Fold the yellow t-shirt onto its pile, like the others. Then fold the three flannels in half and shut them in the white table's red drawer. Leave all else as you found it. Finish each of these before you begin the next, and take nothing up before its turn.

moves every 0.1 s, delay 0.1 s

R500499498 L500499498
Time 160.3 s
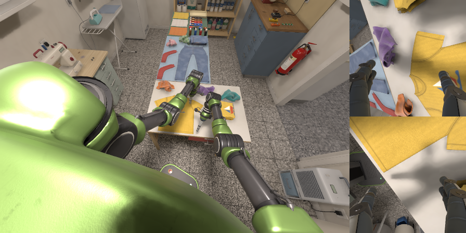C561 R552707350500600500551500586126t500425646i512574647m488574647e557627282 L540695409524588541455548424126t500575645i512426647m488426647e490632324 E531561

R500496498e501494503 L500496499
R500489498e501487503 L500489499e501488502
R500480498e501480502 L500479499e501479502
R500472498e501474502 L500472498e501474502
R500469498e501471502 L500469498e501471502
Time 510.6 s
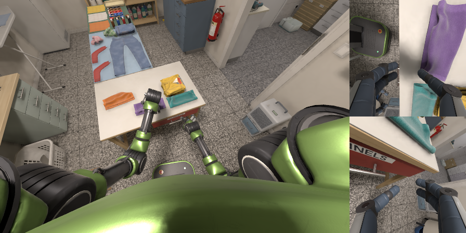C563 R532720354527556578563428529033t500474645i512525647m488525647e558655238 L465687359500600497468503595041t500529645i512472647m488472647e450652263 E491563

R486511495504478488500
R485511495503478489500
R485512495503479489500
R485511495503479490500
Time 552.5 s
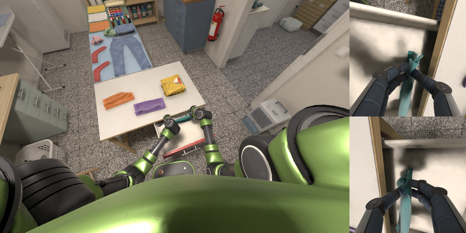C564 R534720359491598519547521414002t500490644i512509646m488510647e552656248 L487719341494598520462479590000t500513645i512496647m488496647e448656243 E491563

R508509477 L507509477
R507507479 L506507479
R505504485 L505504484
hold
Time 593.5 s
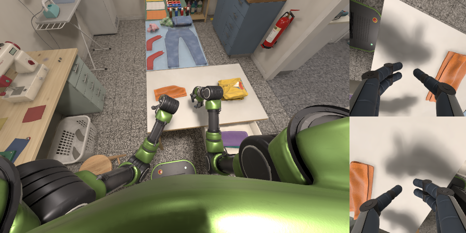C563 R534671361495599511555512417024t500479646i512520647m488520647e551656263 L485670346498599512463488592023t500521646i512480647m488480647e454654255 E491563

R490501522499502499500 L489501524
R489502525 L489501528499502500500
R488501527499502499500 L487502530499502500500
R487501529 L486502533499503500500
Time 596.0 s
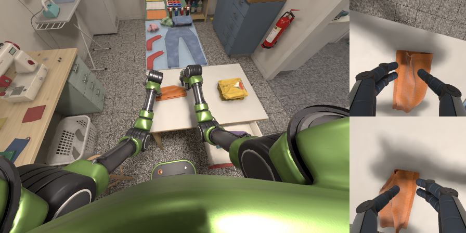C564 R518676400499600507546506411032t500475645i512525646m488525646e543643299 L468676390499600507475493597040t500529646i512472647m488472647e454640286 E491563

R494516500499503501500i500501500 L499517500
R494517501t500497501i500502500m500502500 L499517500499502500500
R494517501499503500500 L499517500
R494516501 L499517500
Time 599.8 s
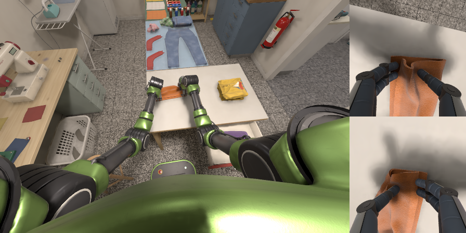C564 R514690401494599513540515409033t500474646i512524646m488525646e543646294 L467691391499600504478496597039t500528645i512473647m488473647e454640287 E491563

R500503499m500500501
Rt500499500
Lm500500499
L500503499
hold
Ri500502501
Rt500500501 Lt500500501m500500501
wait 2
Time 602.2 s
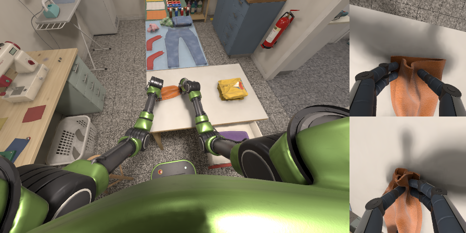C563 R513690404486594532538535414006t500487647i512510647m488511648e545650287 L467691391499600504478496597039t500529646i512472646m488473647e454640287 E491563

R500502500i500494500m500492499
Ri500493500m500493499 Li500500501
Rm500492499
R499502500t500514494i500491495m500490495
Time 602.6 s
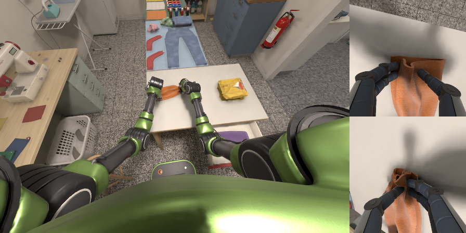C563 R513690404485593535537538415005t500484647i512506648m488507648e545650285 L467691391499600505478495597039t500529646i512472646m488473646e454640287 E491563

Rt500525489i500484491m500483491
Rt500532482i500478486m500477486
Rt500531483i500479488
hold
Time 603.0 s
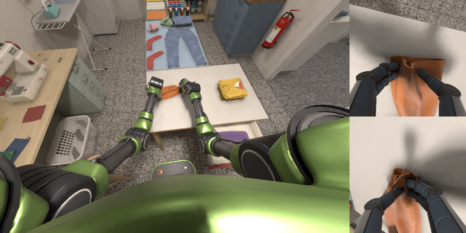C564 R513690404485592535537538415001t500486646i512503646m488504647e545650285 L467691391499600504478495597039t500529646i512473647m488473646e454640287 E491563

Lt500501500
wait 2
R500498499498500500500
R500495498497499499500
R500491498496499499500
R500487497496499498500m500478488 Lm500499501
R500484497495500498500
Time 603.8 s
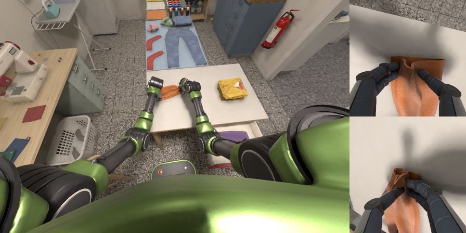C564 R513689404485594532538535415000t500486646i512503646m488504647e545650286 L467691391499600504478496597039t500529646i512473647m488473646e454640287 E491563

R499483497494499497500 Lt500501500
R499483497494499497500
R499484497494499497500
R500485498495500498500
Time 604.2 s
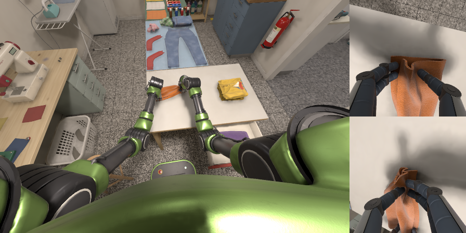C564 R513684403488596526540529413000t500486646i512503646m488504647e545649289 L467691391499600504478496597039t500529645i512473647m488473647e454640287 E491563

R500488498496500498500 Li500499500
R500492498
hold
R500497499
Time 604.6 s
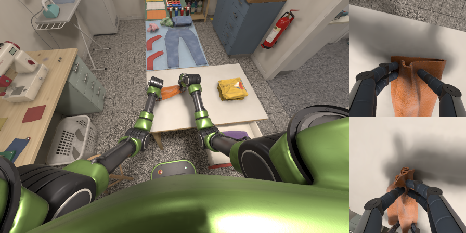C564 R513681402490597522540524412000t500487646i512503646m488504647e544648291 L467691391499600504478496597039t500529645i512472647m488473647e454640287 E491563

hold
Lm500499500
hold
L499502499
L499501499i500500499
L499499499
L499498500
hold
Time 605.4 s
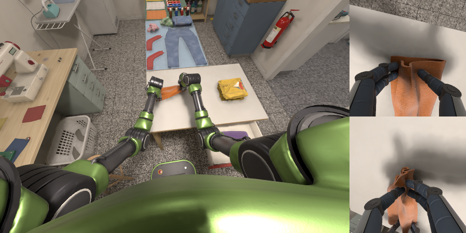C564 R513680402490597522540524412000t500487646i512503646m488504647e544648291 L467691391499600504478496597039t500529645i512472646m488472647e454640287 E491563

L499498501i500500501
hold
L499499500
hold
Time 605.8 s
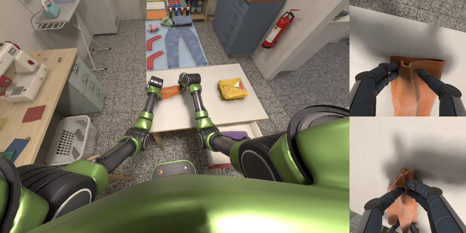C564 R513680402490597522540524412000t500487646i512503646m488504647e544648291 L467690391499600504478496597040t500529645i512472647m488472647e454640287 E491563

Lt500499500m500501500
Lt500499500
Lt500496500i500504500m500504500
L498498500499500500500t500495500i500505500m500505500
L498497500498500500500t500495500i500505500m500505500
L498497501t500495500i500505500m500505500
L499498500498500499500t500495500i500505500m500505500
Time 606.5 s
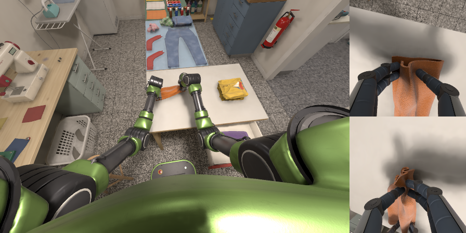C564 R513680402490597522540524412000t500487646i512503646m488504647e544648291 L466690392499600504478496597031t500524645i512476647m488476647e454640288 E491563

Lt500495500i500505500m500505500
Lt500495500i500505500m500505500
L500499499500500500500t500495500i500505500m500505500
Lt500495500i500505500m500505500
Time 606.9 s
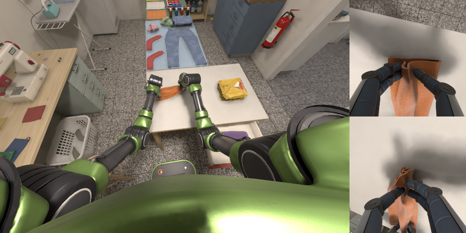C564 R513680402490597522540524412000t500487646i512503646m488504647e544648291 L466690392500600502478498598020t500519645i512481647m488482647e454639289 E491563

Lt500495500i500505500m500505500
Lt500495500i500505500m500505500
Lt500495500i500505500m500505500
Lt500495500i500506500m500505500
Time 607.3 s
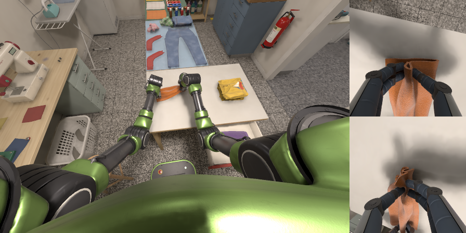C564 R513680402490597522540524412000t500487646i512503646m488504647e544648291 L466690392500600502478498598009t500513646i512487647m488487647e454639289 E491563

Lt500495500i500506500m500506500
Lt500494500i500506500m500506500
Lt500498499i500507499m500507499
Li500508499m500508499
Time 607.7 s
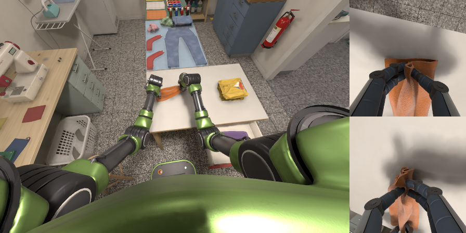C564 R513680402490597522540524412000t500487646i512503646m488504647e544648291 L466690392500600502478498598004t500511647i512490648m488491648e454639289 E491563

Li500509498m500509498
Lt500485494i500510495m500510495
Lt500475488i500517491m500516491
L499499499t500467481i500523486m500522486
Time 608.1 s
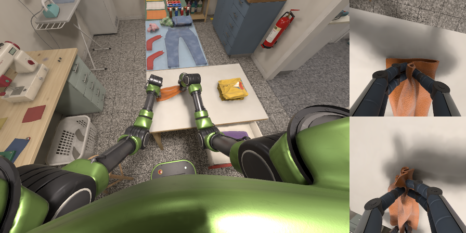C564 R513680402490597522540524412000t500487646i512503646m488504647e544648291 L466690392500600502478498598002t500513647i512494648m488494648e454639289 E491563

Lt500469482i500523487m500523487
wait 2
R500496499499499499500 L500493498502500500500
R500492500497499498500 L500487498503500500500
R501488500496499497500 L500481498505499500500
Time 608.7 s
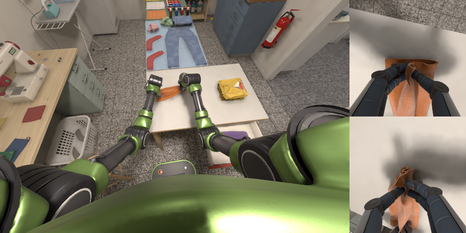C564 R513680402490597522541524412000t500487646i512503646m488504647e544648291 L466689392500600502478498597000t500511646i512493648m488494647e454639288 E491563

R501486500495499496500 L500477498506499501500
R502485499496498496500 L501474497507498501500
R502484498497498497500 L501472497507498501500
R503483495499497499500 L501472496507498501500
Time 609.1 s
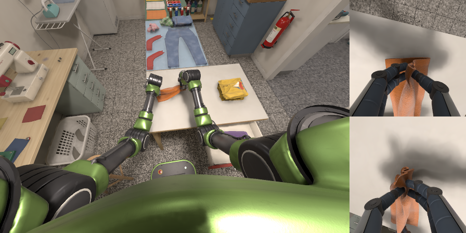C564 R513677402493598517543518411000t500487646i512503646m488504647e543646295 L466683392499600508477492597000t500511646i512493648m488494647e454641286 E491563

R505483492 L502473495507498500500
R506482488502497501500 L503474490506497500500
R506483484502497501500 L504475485505497500500m500522488
R507483480503497501500 L506476478504497500500
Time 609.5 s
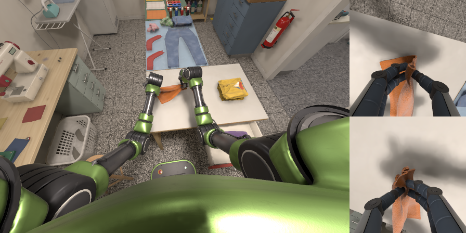C564 R515671400494598516545517413000t500487645i512503646m488504647e543646295 L467674391498599516474484595000t500511646i512493647m488494647e454643283 E491563

R508483477503497501500 L508477473504497500500
R508484474503497501500 L510480468503497500500
R509486472502497501500 L511482465503497500500
R508487472502497501500 L510485464503497501500
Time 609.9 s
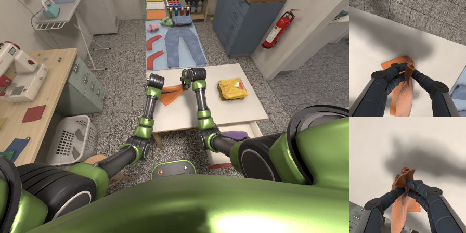C564 R517666394492598519548521415000t500487645i512503646m488504647e545648289 L469667383498598520471480594000t500511646i512493647m488494647e454646277 E491563

R508489473 L510487465503497500500
R507491475501498501500 L509490467502497500500
R506492478 L508492471
R504494485501499500500 L506495479501499500500
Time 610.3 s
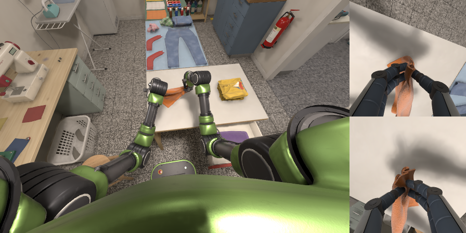C564 R520663386490597521550523416000t500487646i512503646m488504647e547651283 L473663373497597523468477592000t500511646i512493647m488494647e455649269 E491563

R502497491 L503497488
hold
hold
hold
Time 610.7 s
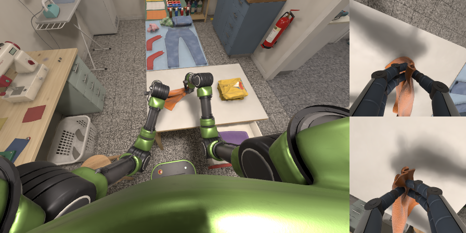C564 R521662382490597522550524417000t500487646i512503646m488504647e548652280 L474662368496597524467476591000t500511646i512493647m488494647e454651266 E491563

hold
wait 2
R500495499e500496501 L500496499e500496501
R500489499e500490501 L500490499e500490501
R500481499e500482501 L500482499e500482501
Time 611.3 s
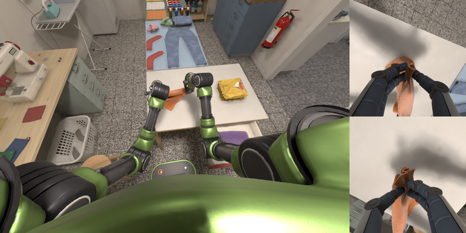C564 R521662382490597522551524417000t500487646i512503646m488504647e548652280 L474662368496597524468476591000t500511646i512493647m488494647e455651266 E491563

R500474499e500476501 L499474499e501476502
R500467499e500472503 L499467499e501472504
R499465499e500471503 L499465499e501471504
R499467499e500471503 L500467499e501471503
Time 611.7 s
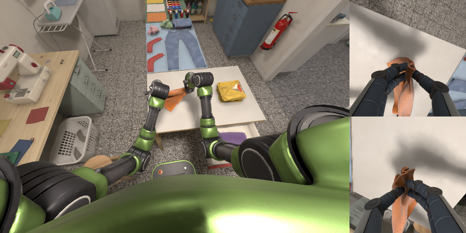C564 R521660382490597522551524417000t500487646i512503646m488504647e548653280 L474660368496597524468476591000t500511646i512493647m488494647e455652266 E491563

R499470499e500472502 L500470499e501471502
R500473499e500472500 L500473499e500472501
R500473499e500472500 L500473499e500472500
R500471499e500472500 L500471499e500471501
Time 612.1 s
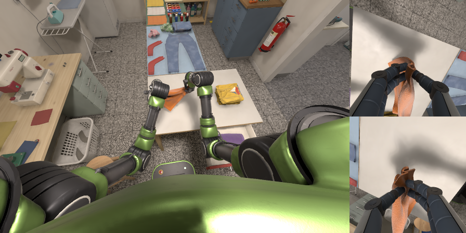C564 R521660382490597522551524417000t500487646i512503646m488504647e547653281 L474660368496597524468476591000t500511646i512493647m488494647e455651267 E491563

R500471499e500471500 L499471498e500471501
R500471499e500471500 L499471498e500471501
R500471499e500471500 L499472499e500471501
R499471498e500471501 L500471499e500471501
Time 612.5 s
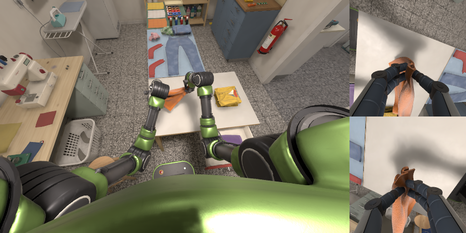C564 R521660382490597522551524417000t500487646i512503646m488504647e547653281 L474660368496597524468476592000t500511646i512493647m488494647e455651266 E491563

R499472499e500472500 L500473499e500471500
R499478499e501473498 L500478499e499473499
R500485499e501481498 L500486498e499481499
hold
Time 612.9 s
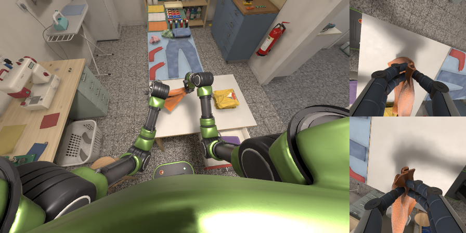C564 R521661382490597522551524417000t500487646i512503646m488504647e548653280 L474661368496597524468476591000t500511646i512493647m488494647e455651266 E491563

hold
hold
L499498500
hold
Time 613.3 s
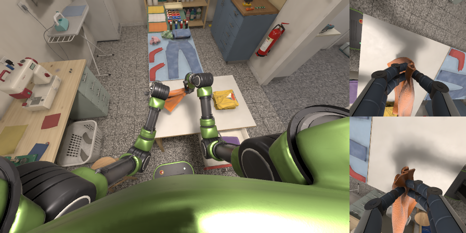C564 R521662382490597522551524417000t500487646i512503646m488504647e548652280 L474662368496597524468476592000t500511646i512493647m488494647e455651266 E491563

L499498499
hold
hold
hold
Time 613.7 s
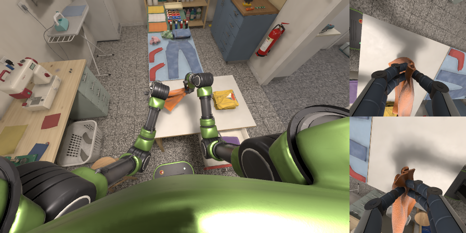C564 R521661382490597522551524417000t500487646i512503646m488504647e548652280 L474662368496597524468476591000t500511646i512493647m488494647e455651266 E491563

hold
hold
hold
hold
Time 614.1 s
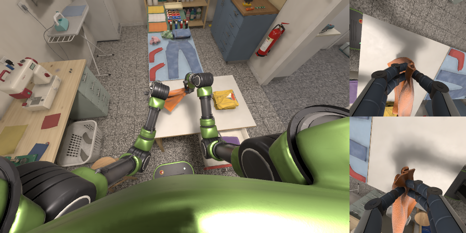C564 R521661382490597522551524417000t500487646i512503646m488504647e548652280 L474662368496597524468476591000t500511646i512493647m488494647e454651266 E491563

hold
R499499498 L500498499
R498500498t500523488i500486492m500485491
Rt500504496i500505498m500504497 L500496500
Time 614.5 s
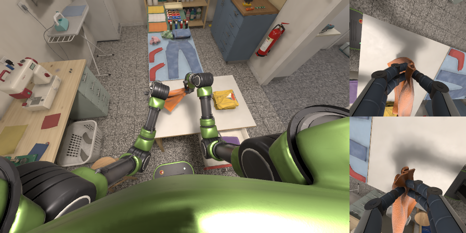C564 R521661382490597522551524417000t500487646i512503646m488504647e548652280 L474662368496597524468476591000t500511646i512493647m488494647e455651266 E491563

R497500499t500486499i500523500m500519499 L500496500
Rt500481500m500521500 L499495500
R498500499t500479502i500526501m500525501 L499495500
Rt500489501i500513500m500514501 L499494501
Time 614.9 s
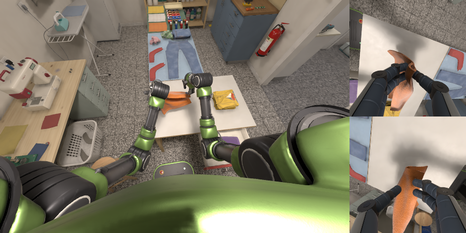C564 R520662382490597522551524417029t500474645i512521646m488521646e547652280 L474660368496597524468476592000t500511646i512493647m488494647e455650266 E491563

R499501498t500497500m500507500 L499494501
R499501498i500501500m500501500 L500493501
R500502499t500501500 L500493501
R503503499 L500493501
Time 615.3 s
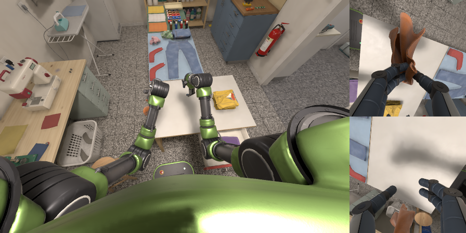C564 R520662382490597522551524417046t500468645i512531646m488531647e547652280 L474659369496597524468476592000t500511646i512493647m488494647e455650267 E491563

R507505499 L499494501
R512508500 L499494501
R516510500 L499494501
R519511500 L500495501
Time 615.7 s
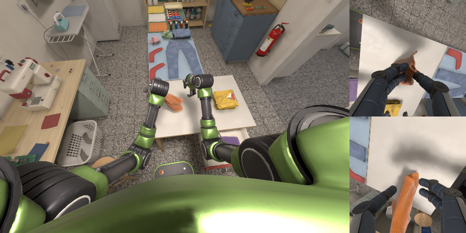C564 R522664382490597522551524417045t500468645i512531647m488531647e548652279 L474657370496597524468476591000t500511646i512493647m488494647e455649269 E491563

R519510500 L500495500
R519509501 L500496500
R516508500 L499496500
R512506500
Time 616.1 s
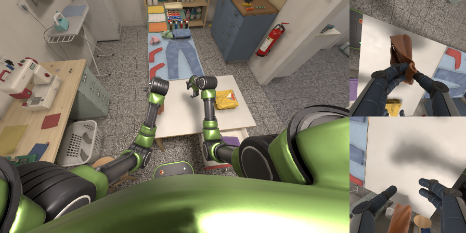C564 R528668383490597522551524417045t500468645i512531647m488531647e550653277 L474656370496597524468476591000t500511646i512493647m488494647e456649270 E491563

L499498499
hold
hold
hold
